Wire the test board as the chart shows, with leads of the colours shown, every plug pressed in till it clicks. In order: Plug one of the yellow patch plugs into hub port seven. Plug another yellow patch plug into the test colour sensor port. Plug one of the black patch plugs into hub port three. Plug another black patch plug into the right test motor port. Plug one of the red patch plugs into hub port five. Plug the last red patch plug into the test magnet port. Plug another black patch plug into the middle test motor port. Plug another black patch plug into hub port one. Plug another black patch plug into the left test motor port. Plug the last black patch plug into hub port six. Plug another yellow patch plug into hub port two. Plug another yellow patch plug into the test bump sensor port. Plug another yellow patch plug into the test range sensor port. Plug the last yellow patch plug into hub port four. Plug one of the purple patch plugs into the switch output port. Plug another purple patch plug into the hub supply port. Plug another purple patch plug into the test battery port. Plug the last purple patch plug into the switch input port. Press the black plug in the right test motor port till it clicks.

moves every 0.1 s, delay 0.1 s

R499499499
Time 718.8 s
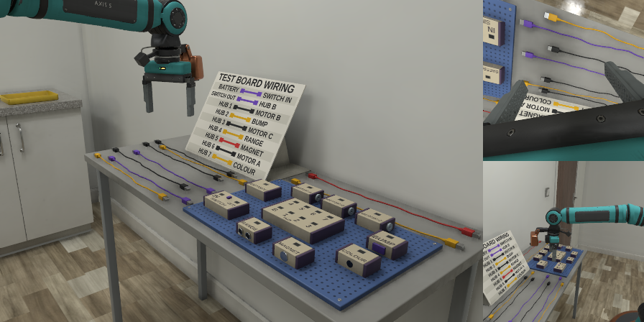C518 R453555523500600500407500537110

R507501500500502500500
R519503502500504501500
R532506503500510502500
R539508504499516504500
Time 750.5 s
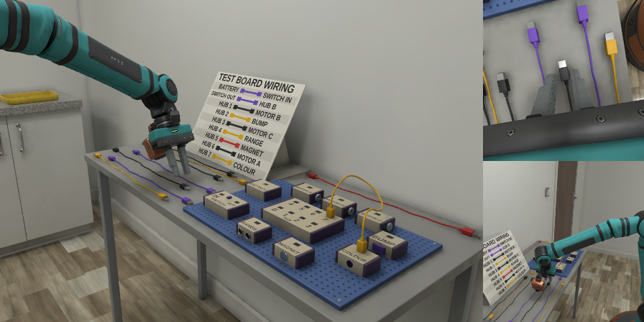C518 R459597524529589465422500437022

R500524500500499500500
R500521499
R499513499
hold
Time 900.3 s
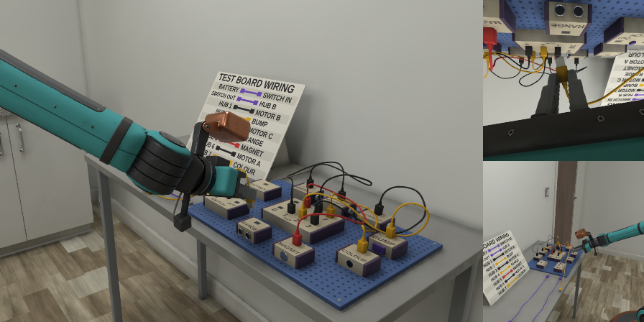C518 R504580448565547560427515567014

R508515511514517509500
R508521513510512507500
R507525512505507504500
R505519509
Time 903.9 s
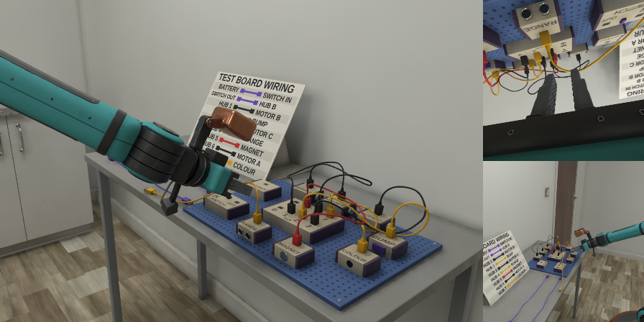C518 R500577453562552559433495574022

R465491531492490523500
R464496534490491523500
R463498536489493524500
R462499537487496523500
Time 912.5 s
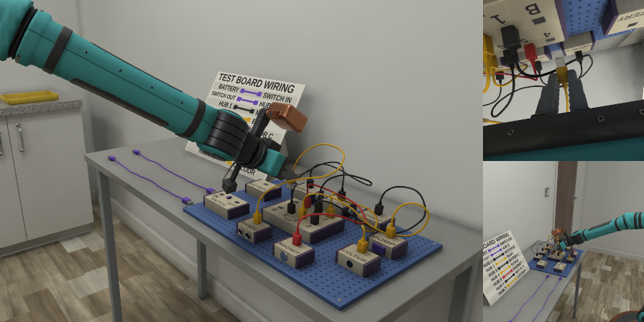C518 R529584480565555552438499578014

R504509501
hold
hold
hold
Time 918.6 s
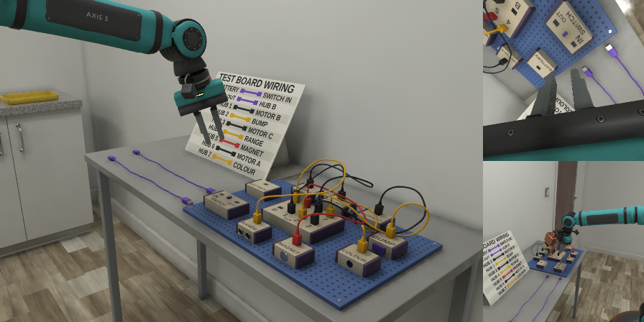C518 R483565493528596505405529484022

R468522511480484502500
R472526509480484502500
R476530508480484502500
R480533507480484503500
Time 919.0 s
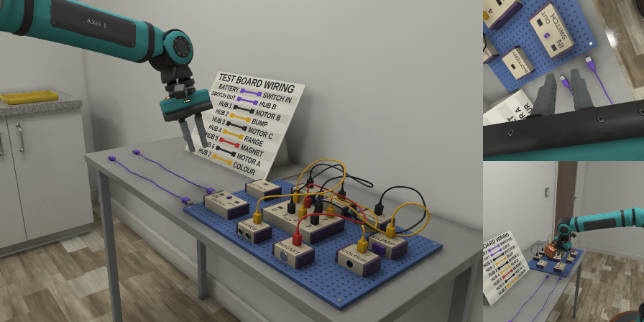C518 R472573496527595487410519460022

R483535506480484503500
R484539505480484502500
R485545504481485502500
R486546504485489501500
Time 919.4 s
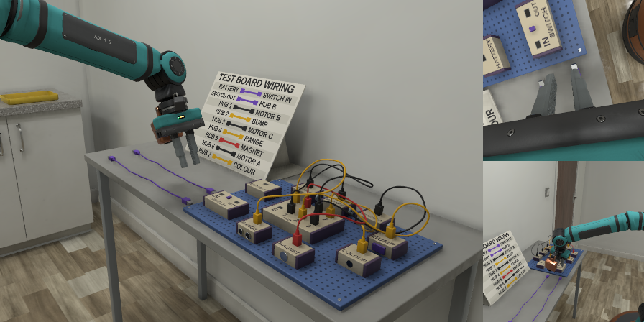C518 R468584498527592473418508444022

R487542504490493501500
R490530502
hold
R497506500
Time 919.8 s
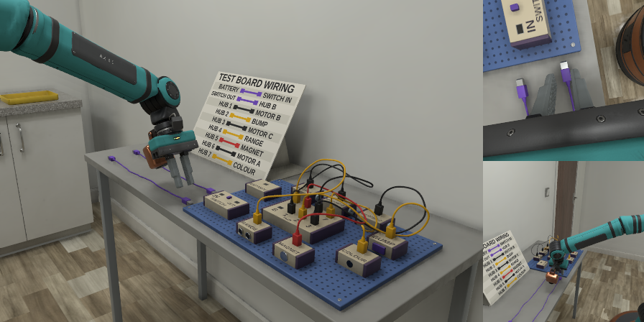C518 R464596499529589465422500437022

hold
hold
hold
R499509500500499500500
R499519500500498500500
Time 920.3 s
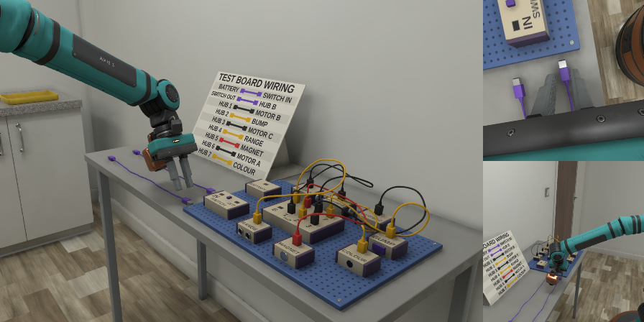C518 R464597500529589465422500437022

R499524500
R499521499
R499512499
hold
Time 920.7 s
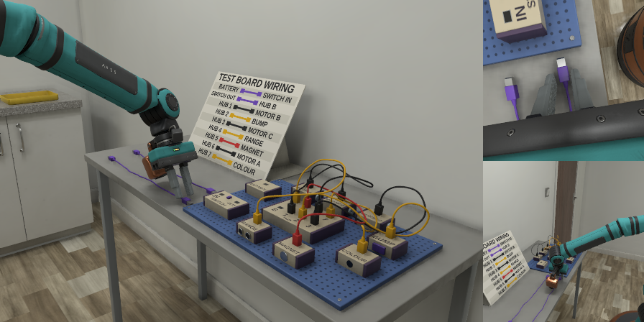C518 R464604500529589465423500436022

hold
R499500500501500500478
hold
hold
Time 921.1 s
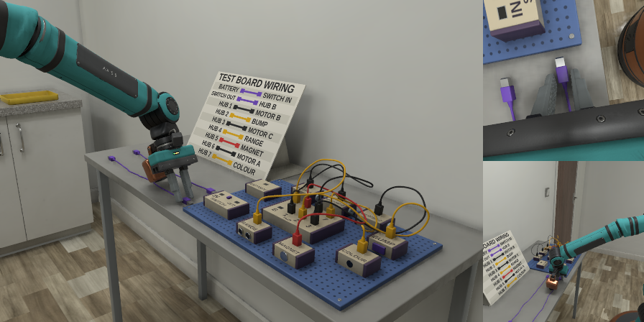C518 R464605500529589465424500436018

R500499499500500500500
R500497499
R500486499
R501473497501500500500
R505457492507500499500
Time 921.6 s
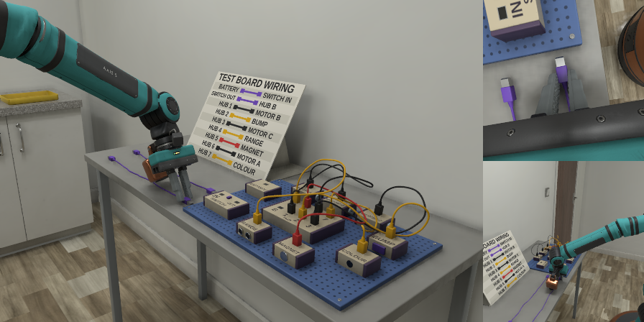C518 R464605500529589465424500436014

R510447486513501499500
R513445482519501498500
R514449481523502498500
R516456480525502497500
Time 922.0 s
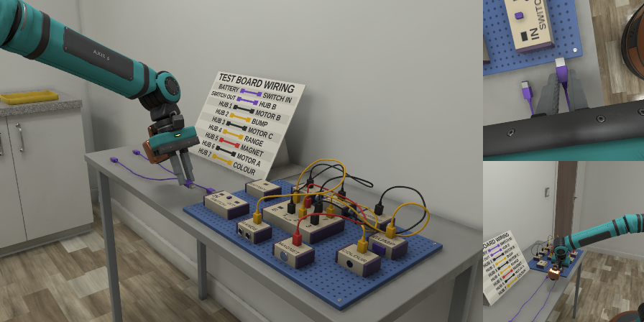C518 R467591496530592475423507436014

R518462477526503497500
R521468473526504497500
R524474470525506498500
R526481468525507498500
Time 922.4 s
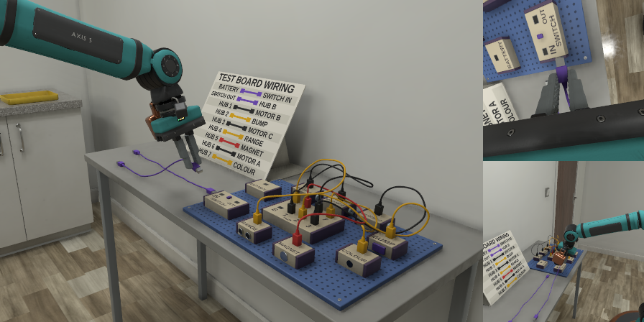C518 R473577489532595503421528445014

R528486466525508498500
R528490465525508498500
R528493464524509498500
R529496464524510499500
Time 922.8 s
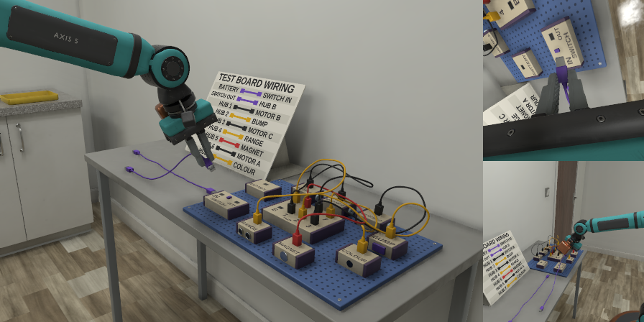C518 R482573478534590526418542461014

R528498466523511499500
R522501475523511500500
R514503486523512500500
R505505497523513500500
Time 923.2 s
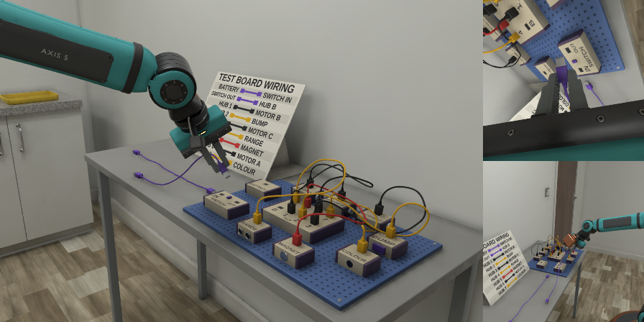C518 R489573469538583542415549480014

R500504503522514501500
R498503506522514502500
R498503506521515502500
R498504506521515503500
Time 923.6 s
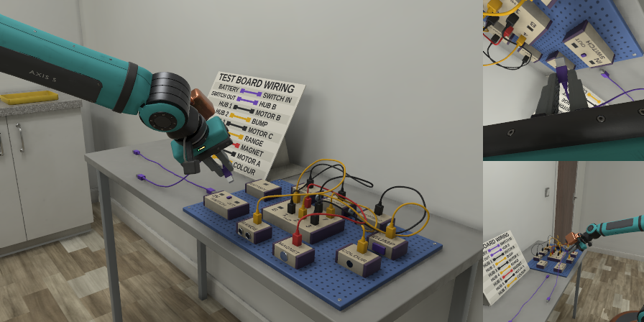C518 R491574469544571555413550504014

R499504506521516504500
R500504506520516504500
R501505506520517505500
R501506506519517505500
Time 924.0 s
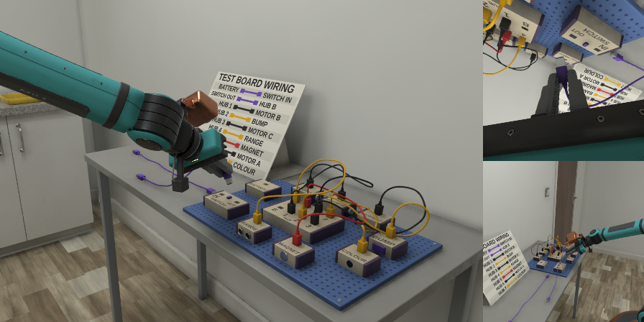C518 R491576471551560562414542530014

R502506505518517506500
R503506505517517507500
R503507505517518508500
R504507505517518508500
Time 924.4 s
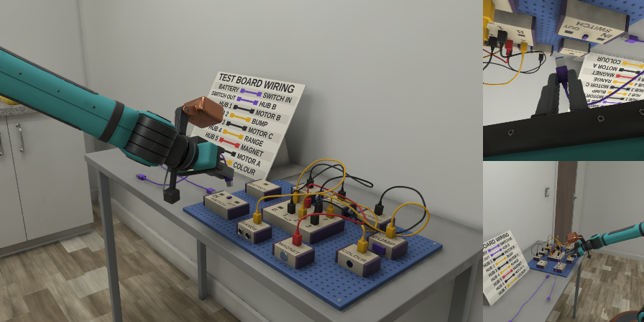C518 R492578473559551563420528553014

R504508505516519509500
R506511507515518509500
R508515510513517509500
R509521512509512507500
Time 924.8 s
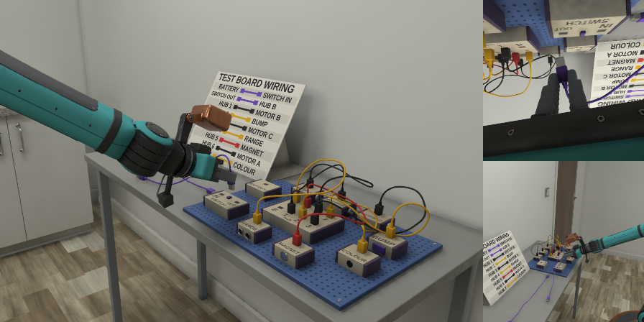C518 R493581475567546559430510571014

R508524512
R505519508
R503511504
hold
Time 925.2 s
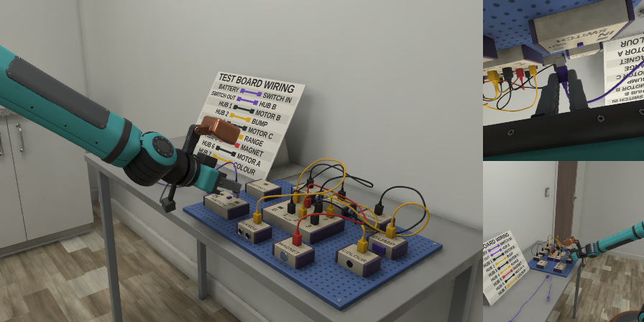C518 R496588479570546555438500578014

hold
hold
hold
R499501500
R499505500
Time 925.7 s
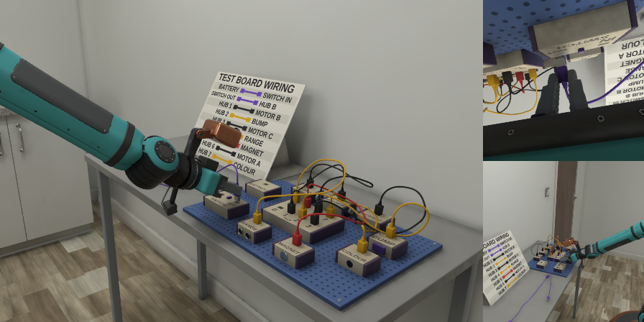C518 R497589479570546555438500578014

R499508500
R499510500
R499511501
R501514501
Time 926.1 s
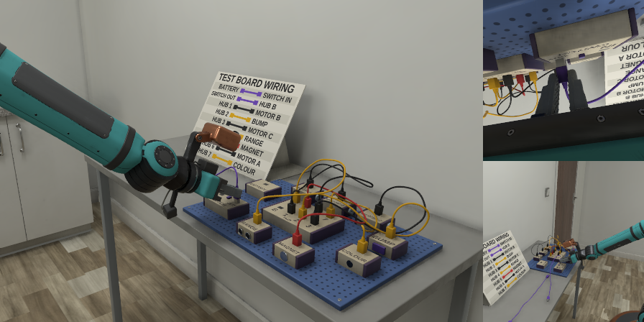C518 R497592479570545555438500578014

R501511501
hold
R500503501
R500500501
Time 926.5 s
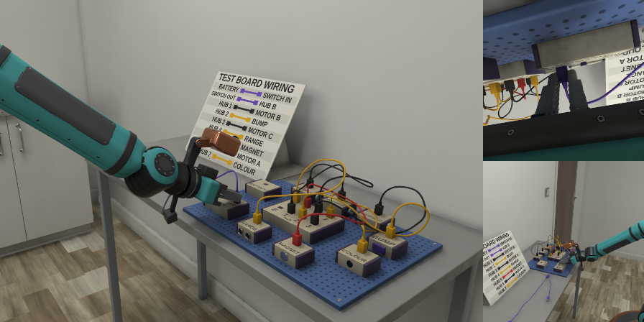C518 R497594479570545555438500579014

hold
hold
hold
hold
R499500500501500500510
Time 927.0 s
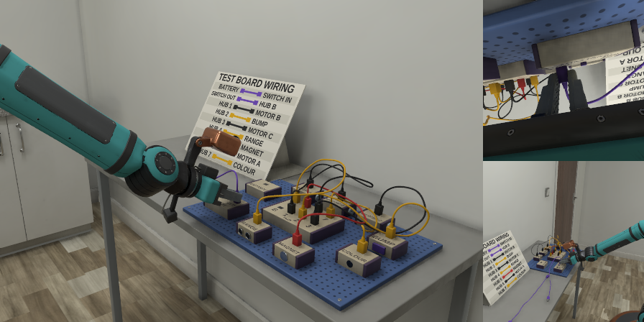C518 R497594479570545555438500579014

R499500500501500500508
hold
R499498500
R496493497
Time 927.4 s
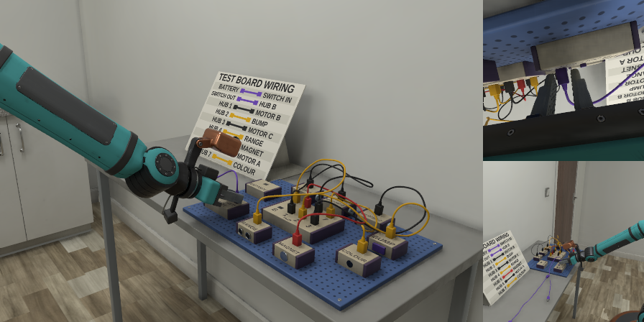C518 R497594480570545555438500579022

R490484492
R486474490500499501500
R485465492500498502500
R487461496500498504500
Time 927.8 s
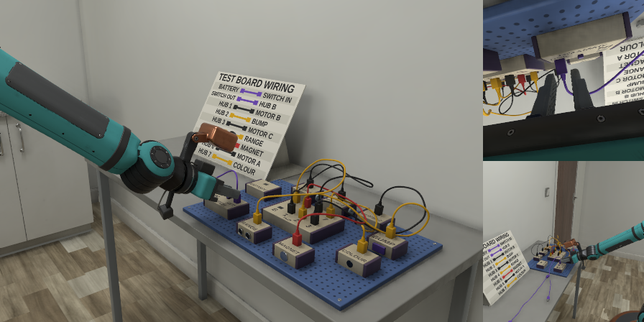C518 R494590478570545556438499578022

R489460499500497505500
R488466503499497507500
R487473506499495508500
R486479509498495510500
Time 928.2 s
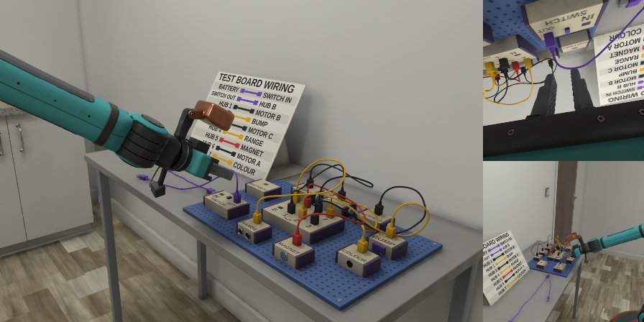C518 R490578478564550558435495576022

R484483512498494512500
R479487518497493515500
R473491524495491519500
R468494529493491522500
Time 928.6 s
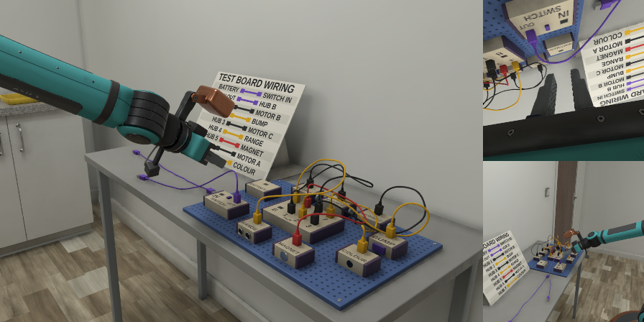C518 R485573483554558561431489572022

R466497531491492523500
R465498533489494523500
R464499534488497523500
R464498535487500523500
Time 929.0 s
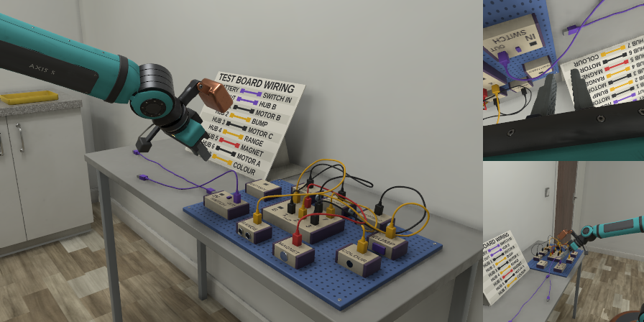C518 R475573493533575558429478568022

R464499535487503522500
R465499534487506521500
R466499533487509520500
R468499532487512519500
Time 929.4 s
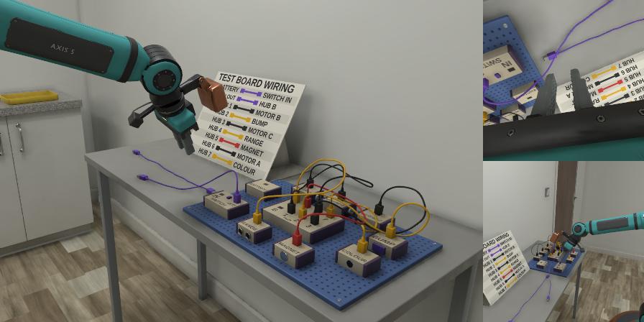C518 R465573504515588546438473573022

R469498530488514518500
R471498529489516517500
R472498527490517516500
R474499525490518516500
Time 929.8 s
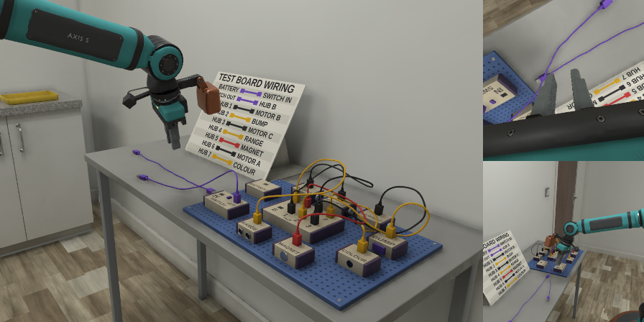C518 R455573513503595532456473585022

R475500524491519515500
R477501523491519515500
R477503522492520514500
R479504520493520514500
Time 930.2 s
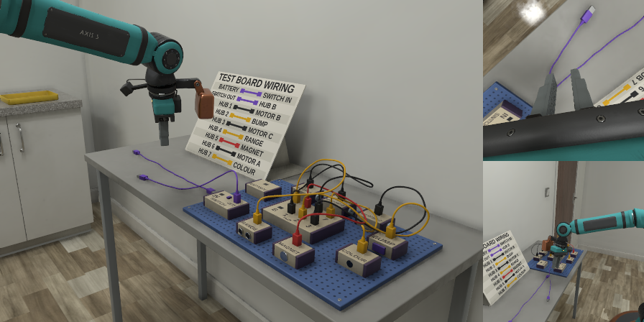C518 R447573522492597522482477596022

R479506519494521513500
R481508518495521513500
R482510517495522513500
R483512517495522513500
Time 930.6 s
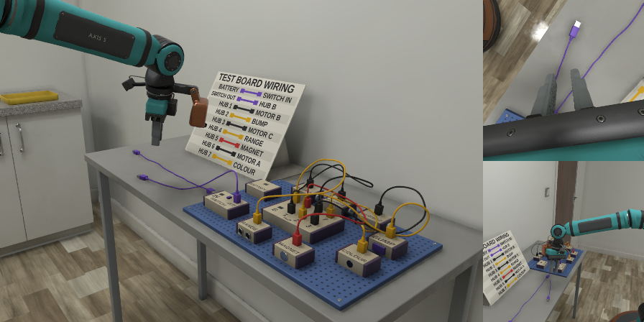C518 R442575527484597519504482598022

R484513515496522513500
R485515514497522513500
R486516512497522513500
R487517511498522513500
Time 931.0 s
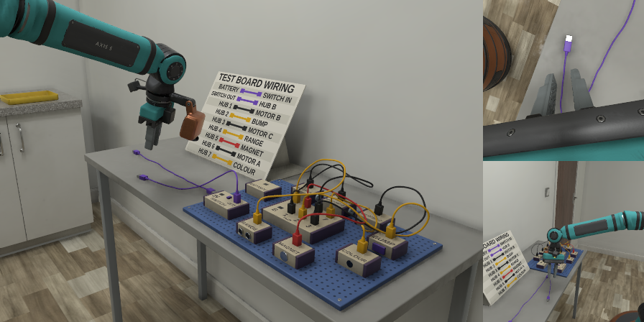C518 R437580532475595520530488595022

R488520511498522513500
R487526512499522513500
R487532512499520512500
R488534512500515509500
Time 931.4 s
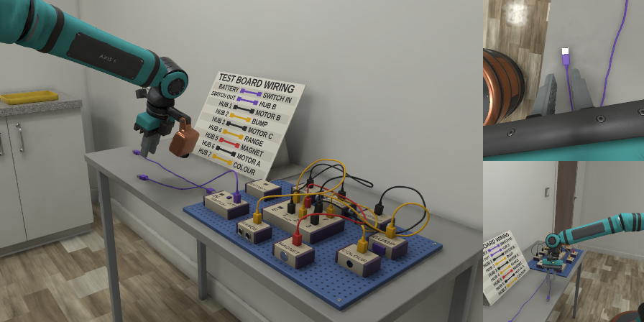C518 R433587536467591525553496585022

R489532510500509505500
R492522506
hold
hold
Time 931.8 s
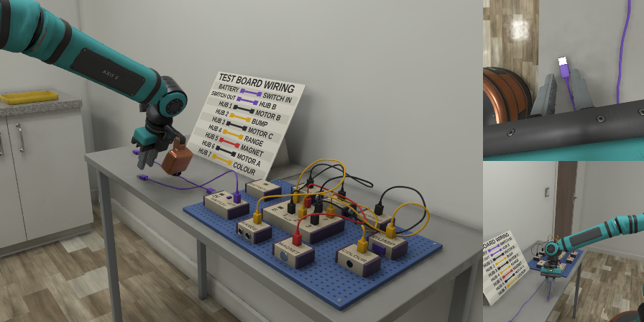C518 R430597539464589528562500579022

hold
R499500500
R498507502
R497515503500499500500
R497519503500498500500
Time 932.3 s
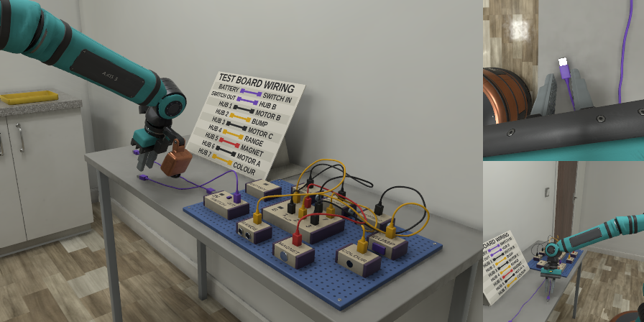C518 R430598540464589528562500579022

R498518501
R499513500
R499510499
hold
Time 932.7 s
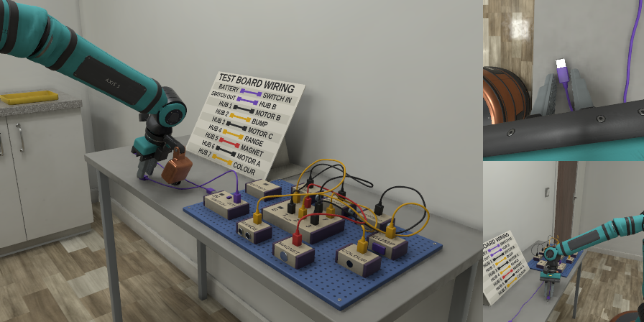C518 R430604540464589528561500580022

hold
hold
R499499500500500500478
hold
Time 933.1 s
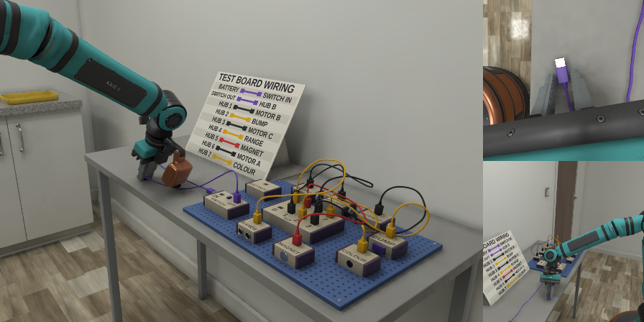C518 R430605540464589528561500580022

hold
hold
R500496499
R500485499
R501471498500500499500
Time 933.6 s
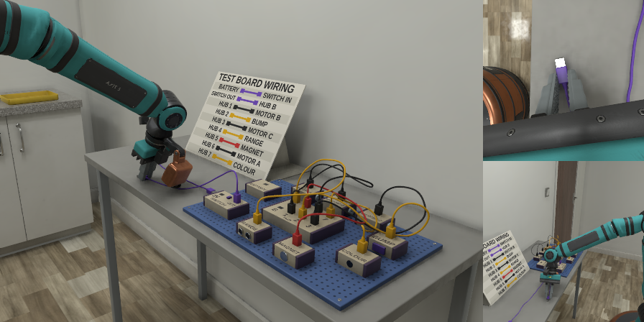C518 R430605540464589527560500580014

R504453496500498496500
R508439494500495493500
R512429493500490488500
R514426492500487484500
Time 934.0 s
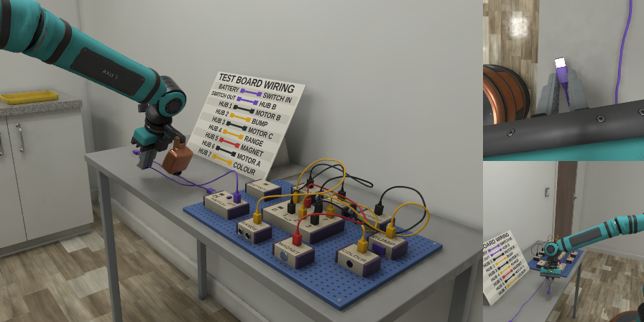C518 R431591539467591527558497581014

R518428490500485481500
R523432485500484479500
R532443477501483479500
R540456469501483478500
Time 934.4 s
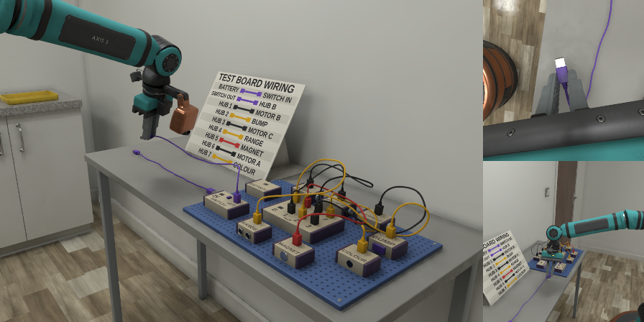C518 R436572537479595523545488589014

R546471463501484478500
R549483459500484478500
R551490457500484478500
R552494457500484478500
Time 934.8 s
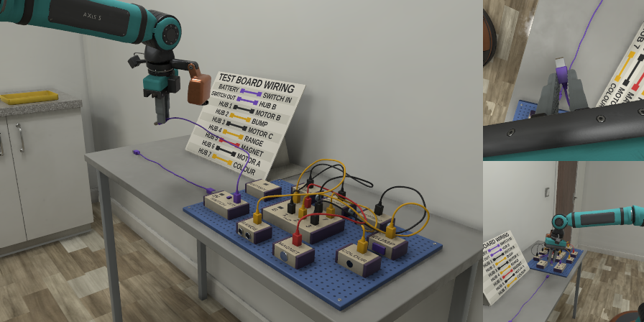C518 R450560526498598522525479595014

R551495456500484478500
R551495456500484478500
R550495456500483478500
R550496456500483478500
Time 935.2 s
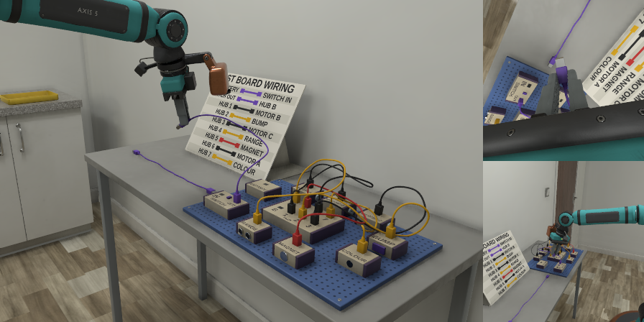C518 R468558511518595524499476597014

R550496456500483478500
R549496456500484478500
R549497456500484478500
R548499456500484478500
